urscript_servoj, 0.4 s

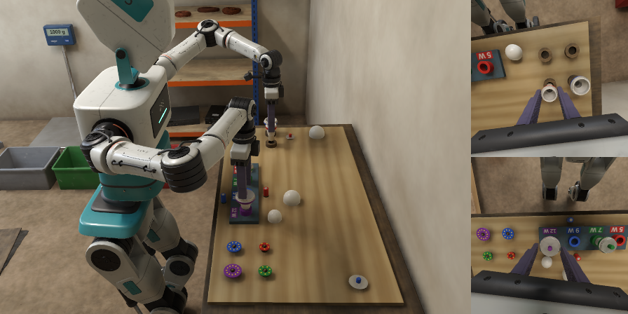R joints 104 36 -93 110 -78 91 -99, 405 -123 121, 0 -1 -100, 11 99 -1, 59. L joints 120 54 -122 99 -74 80 -137, 469 307 100, 0 0 -100, -6 100 0, 41. Torso joints 348. Base. Camera 518 -1183 900, -11 84 -53, 99 10 -4
servoj([1.8081, 0.6227, -1.6309, 1.9281, -1.3629, 1.5844, -1.7325]) # right
rq_move(138) # right
servoj([2.0947, 0.9364, -2.1308, 1.7319, -1.2876, 1.4021, -2.3950]) # left
rq_move(173) # left
set_torso([0.348])
set_base([0.000, 0.000, 0.0000])

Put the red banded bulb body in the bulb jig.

servoj([1.8527, 0.8426, -1.6417, 1.9987, -1.3447, 1.6259, -1.9268]) # right
servoj([2.1545, 0.8607, -2.0708, 1.8155, -1.2180, 1.4505, -2.2417]) # left
rq_move(181) # left
set_base([0.000, 0.000, -0.0002])
